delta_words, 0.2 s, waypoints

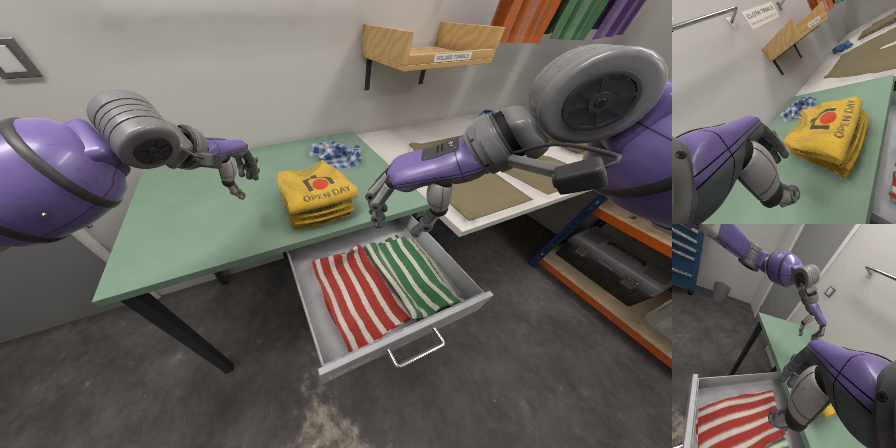R 96 243 244, -8 100 3, -94 -8 33, 41, tips 15 19 124, 21 75 125, 4 75 125, -13 76 121. L -195 283 408, 5 98 19, -23 20 -95, 42, tips 15 -18 124, 21 -75 125, 4 -75 125, -13 -76 122. Base. Head 0 45. Camera 1250, 0 71 71, 100 0 0

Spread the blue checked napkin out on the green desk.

R right 0 tipaway 0 close 1t500500500i500500500m500500500r500500500 L left 9 away 7 ccw 2 close 1t500500500i500500500m500500500r500500500 B500499500
